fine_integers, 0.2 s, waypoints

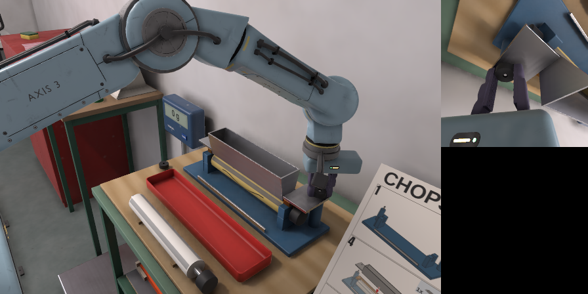R 712 -163 116, 0 0 -100, -77 63 0, 25. Base. Camera 213 -495 533, 53 69 -49, 79 -61 1
71234,-16279,11608,-13449,28386,22,2467,0,0,0

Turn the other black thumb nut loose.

71243,-16265,11608,-13449,28386,22,3489,1,-3,0
